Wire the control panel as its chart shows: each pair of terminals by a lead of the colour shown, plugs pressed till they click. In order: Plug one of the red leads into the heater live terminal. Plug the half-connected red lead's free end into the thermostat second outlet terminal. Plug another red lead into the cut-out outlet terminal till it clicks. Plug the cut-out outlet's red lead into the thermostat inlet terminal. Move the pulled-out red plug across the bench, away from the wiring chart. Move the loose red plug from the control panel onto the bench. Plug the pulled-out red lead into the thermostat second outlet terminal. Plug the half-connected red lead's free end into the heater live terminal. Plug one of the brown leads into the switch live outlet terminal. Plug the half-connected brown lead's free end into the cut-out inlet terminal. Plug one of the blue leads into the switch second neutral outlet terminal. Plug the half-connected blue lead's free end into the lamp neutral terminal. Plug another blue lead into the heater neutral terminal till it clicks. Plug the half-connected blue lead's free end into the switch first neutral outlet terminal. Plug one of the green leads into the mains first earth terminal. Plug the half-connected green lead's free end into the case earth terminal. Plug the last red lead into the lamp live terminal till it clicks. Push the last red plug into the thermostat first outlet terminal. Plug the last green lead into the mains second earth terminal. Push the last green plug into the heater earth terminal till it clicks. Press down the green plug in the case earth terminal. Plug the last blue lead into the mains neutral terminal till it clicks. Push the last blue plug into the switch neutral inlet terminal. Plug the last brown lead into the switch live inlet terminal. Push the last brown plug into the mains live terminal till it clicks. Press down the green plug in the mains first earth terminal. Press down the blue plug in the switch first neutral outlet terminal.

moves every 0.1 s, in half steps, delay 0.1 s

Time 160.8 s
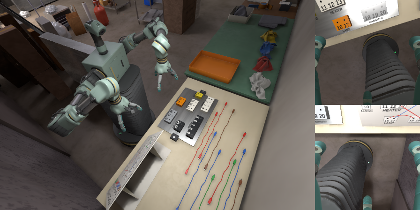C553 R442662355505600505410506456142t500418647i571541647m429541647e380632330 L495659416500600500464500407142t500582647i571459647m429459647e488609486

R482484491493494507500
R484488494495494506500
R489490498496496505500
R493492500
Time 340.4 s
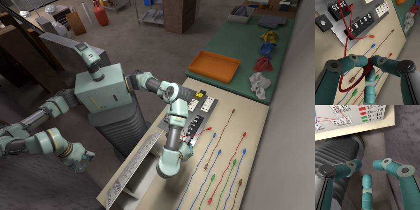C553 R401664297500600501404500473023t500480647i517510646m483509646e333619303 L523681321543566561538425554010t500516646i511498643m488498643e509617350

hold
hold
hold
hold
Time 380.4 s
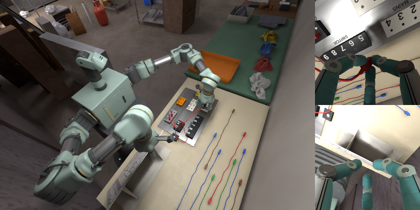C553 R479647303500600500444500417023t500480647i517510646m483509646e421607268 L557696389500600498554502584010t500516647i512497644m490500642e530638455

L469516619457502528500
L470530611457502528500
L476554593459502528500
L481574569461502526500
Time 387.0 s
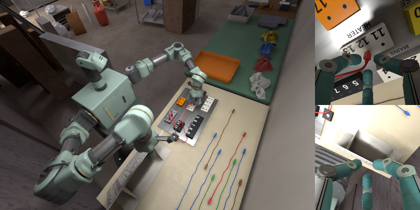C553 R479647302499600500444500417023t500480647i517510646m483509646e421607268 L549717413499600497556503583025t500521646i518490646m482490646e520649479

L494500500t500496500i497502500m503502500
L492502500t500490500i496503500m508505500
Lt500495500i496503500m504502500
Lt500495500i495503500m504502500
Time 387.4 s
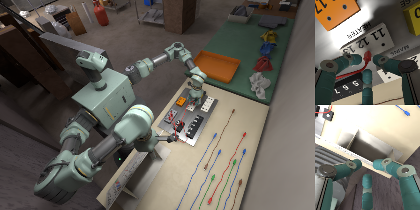C553 R479647302499600500444500417023t500480647i517510646m483509646e421607268 L549717413499600497556503583016t500515647i515491647m486492647e520649479

Lt500497500i495502500m503502500
Lt500499499i498501499m501501499
L498498502t500494497i492505495m509505495
L500498504t500500499i499501500m501500500
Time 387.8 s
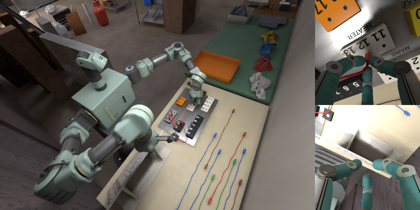C553 R479647302499600500444500417023t500480647i517510646m483509646e421607268 L548717414499600497556503583009t500512646i511494646m489494646e520650479

Lt500495498i493504497m507504497
L500498502t500489494i485508491m514508491
Lt500483490i479512484m521512484
L498498500t500486492i482510487m518510487
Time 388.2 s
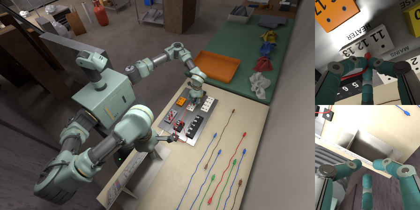C553 R479647302499600500444500417023t500480647i517510646m483509646e421607268 L549718414499600497556503583001t500509644i508496645m493496645e520650479

Lt500488494i484509489m516509489
Lm515509490
Lt500489494i485508490m514508490
Lt500490495i486508491m514508491
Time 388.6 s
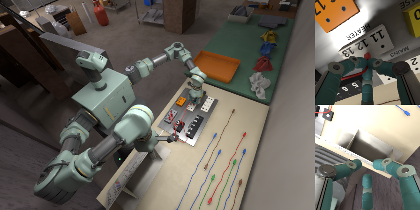C553 R479647302499600500444500417023t500480647i517510646m483509646e421607268 L549718414499600497556503583001t500508644i508496645m493496645e520650479

Lt500491495i487507492m512507492
L496498500t500492496i488507493m512507493
L496500500m511507493
L496504500i489506493m511506493
L496510500m510506494
L496516500t500493497i490506494
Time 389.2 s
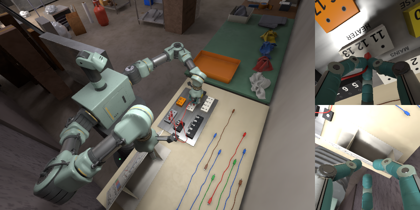C553 R479647302500600500444500417023t500480647i517510646m483509646e421607268 L549718414499600497556503583001t500508645i508496645m493496645e520650479

L498524500m509506495
L498532500
L498534502
Li491505495m509505495
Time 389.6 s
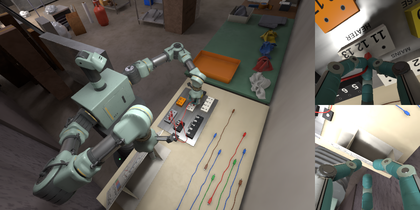C553 R479647302500600500444500417023t500480647i517510646m483509646e421607268 L549719414500600497556503583001t500508645i508496644m493496645e520650479

L498520502
L498510502i490506494m510506494
L496502502t500492496i489507494m511507494
L496498502i488507493m512507493
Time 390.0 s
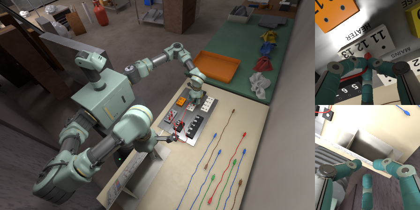C553 R479647302500600500444500417023t500480647i517510646m483509646e421607268 L549719414499600497556503583001t500508645i508496644m493495644e520650479

L496496502t500491496
hold
Lt500492496i488507493m511507493
L496498500i489506494m511507494
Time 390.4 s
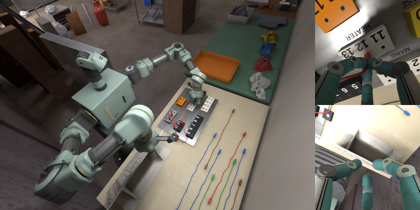C553 R479647302499600500444500417023t500480647i517510646m483509646e421607268 L549719414499600497556503583001t500508645i508495645m493495645e520650479

Lt500493496i490506494m510506494
Lt500494497i491505495m509506495
Lm508505495
L496496500t500498498i495503497m504503497
L496492500t500505500i503498500m496498500
L498478500t500510502i508495502m491495502
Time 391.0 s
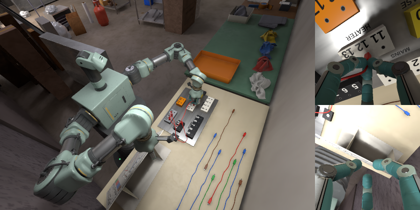C553 R479647302500600500444500417023t500480647i517510646m483509646e421607268 L549719414499600497556503583002t500509645i508495645m493495645e520650479

L498462500t500510502i509494502m491495502
L498438500i507496502
L498418500
L498410500i501500500
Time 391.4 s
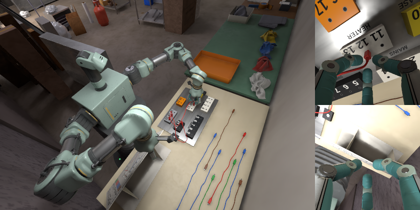C553 R479647302499600500444500417023t500480647i517510646m483509646e421607268 L549713414499600497556503583022t500519647i516490647m484491647e519648480

L498412500
L496426498
L496442498
L496464498
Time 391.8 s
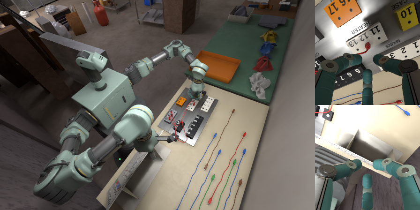C553 R479647302500600500444500417023t500480647i517510646m483509646e421607268 L549702414499600497556503583023t500520647i517490647m483490647e519645480

hold
hold
hold
hold
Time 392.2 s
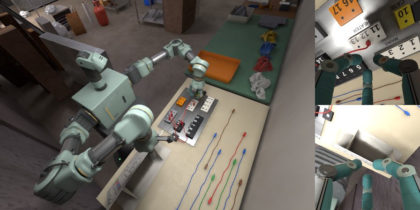C553 R479647302499600500444500417023t500480647i517510646m483509646e421607268 L549697414499600497556503583023t500520647i517490647m483490647e519643480

R496494500 L498492498e504486492
R496482500e504488500 L496480498e504478494
R496466500e504470500 L498464498e504462494
R496446500e504452502 L496444500e504450496
R496432500e502438506 L496430500e504438496
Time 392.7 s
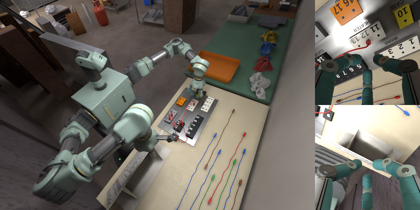C553 R479645303499600500444500417023t500480647i517510646m483509646e421605268 L549695414499600497556503583023t500520647i517490647m483490647e519641479

R496432500e502438504 L496430500e504438496
R496434498e502438504 L498434500e504440494
R496438498e504442502 L498438500e504442494
R498442498e504444500 L498440500e504442494
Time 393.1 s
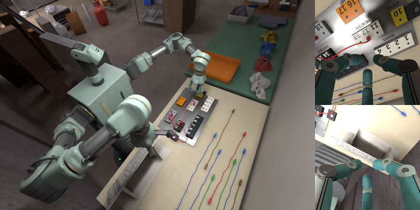C553 R479633303500600500444500417023t500480647i517510646m483509646e421593268 L549684414499600497556503583023t500520647i517490647m483490647e519629479

R498440500e504442500 L496438500e504440496
R496444500e506446498 L496442500e504440496
R496454500e506454496 L496454500e504446496
hold
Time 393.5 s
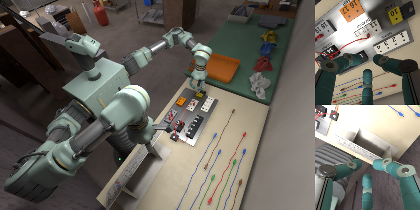C553 R479625303499600500444500417023t500480647i517510646m483509646e421586268 L549676414499600497556503583023t500520647i517490647m483490647e519622480

hold
hold
hold
hold
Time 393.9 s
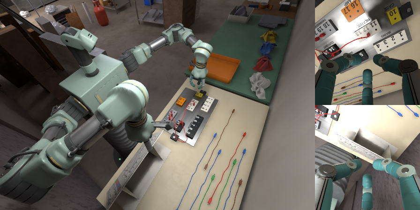C553 R479622302500600500444500417023t500480647i517510646m483509646e421583268 L549673414499600497556503583023t500520647i517490647m483490647e519618480

hold
hold
B498502495
B495506487
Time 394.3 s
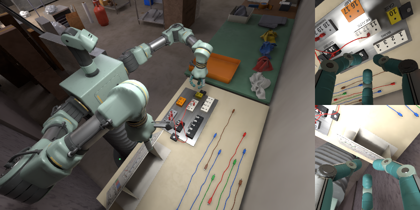C553 R479622303499600500444500417023t500480647i517510646m483509646e421583268 L549673414499600497556503583023t500520647i517490647m483490647e519618480

B492511477
B489515468
B486520459
B484524451
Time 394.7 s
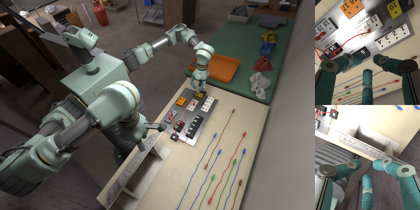C553 R472622303500600500438500421023t500480647i517510646m483509646e414583272 L550673409499600497562503579023t500520647i517490647m483490647e523618478

L498496502 B482527443
B479530436
B477534429
B476536424
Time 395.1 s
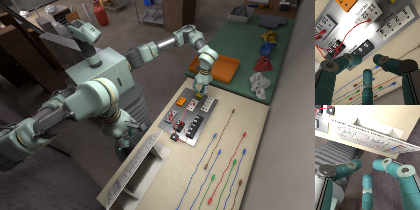C553 R455622308500600500424500435023t500480647i517510646m483509646e390583290 L552673397498600497576503565023t500520647i517490647m483490647e540618469

B475538420
B473540417
B473542415
B473542413
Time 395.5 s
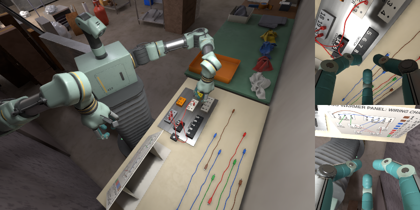C553 R438622316500600500412500452023t500480647i517510646m483509646e374583308 L551673384498600498587503548023t500520647i517490647m483490647e552618458

B473542413
B472542413
B473541415
B474540418
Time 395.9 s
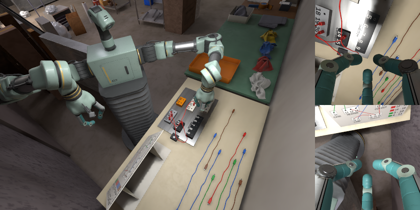C553 R421622331500600501403500475023t500480647i517510646m483509646e356583339 L547673369497600498597503525023t500520647i517490647m483490647e566618441

B475538422
B476535427
B478532433
B481529439
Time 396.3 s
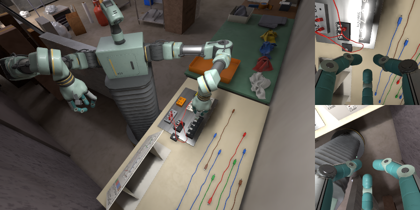C553 R409622347500600500400500496023t500480647i517510646m483509646e347583370 L541673357497600499600503504023t500520647i517490647m483490647e575618422

B483526446
B485522454
B487517463
B490513472
